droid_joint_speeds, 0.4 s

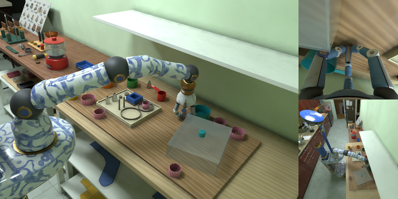R joints 37 63 22 46 -11 66 -114, 663 -278 894, 18 9 -98, 0 100 9, 17, tips 0 -16 146, 14 8 146, -14 8 146. Torso joints 517. Base. Camera -218 -804 1585, 65 55 -52, 68 -73 6

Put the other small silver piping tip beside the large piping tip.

[0.17, -0.08, 0.26, 0.06, 0.23, 0.03, -0.22, 0.98, 0.000, -0.005, 0.004, 0.011, 0.006, 0.007, -0.012, 0.008, 0.006, 0.000, 0.000, 0.000, 0.000]
